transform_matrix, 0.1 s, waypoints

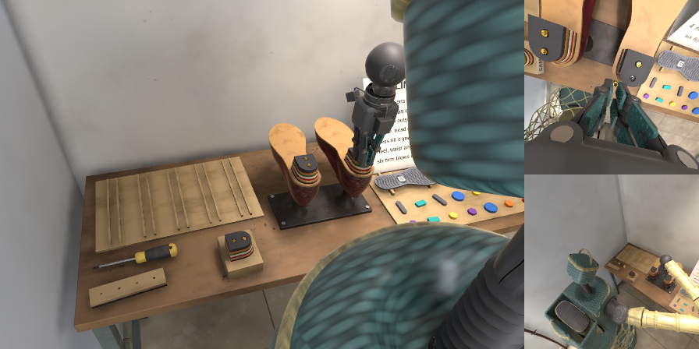R 542 -326 247, -1 0 -100, -14 -99 0, 8. Base. Camera 2 204 822, 66 -32 -67, -41 -91 3
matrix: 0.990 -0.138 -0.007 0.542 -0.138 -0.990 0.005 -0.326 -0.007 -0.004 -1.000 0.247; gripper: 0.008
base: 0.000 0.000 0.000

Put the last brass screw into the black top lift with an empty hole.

matrix: 0.990 -0.144 -0.002 0.542 -0.144 -0.990 -0.001 -0.353 -0.002 0.001 -1.000 0.248; gripper: 0.005
